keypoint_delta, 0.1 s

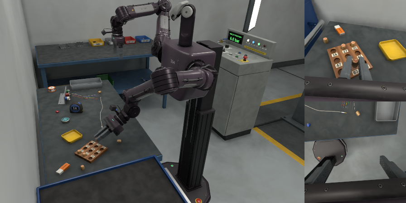R -203 498 1543, 0 100 0, -43 0 90, 110. L -226 712 927, -74 52 -43, -50 1 87, 14. Base. Camera 775, 2 48 88, 100 -5 0

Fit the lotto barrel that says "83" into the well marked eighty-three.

R500500500500501501500500501 L499517495499485484485485509
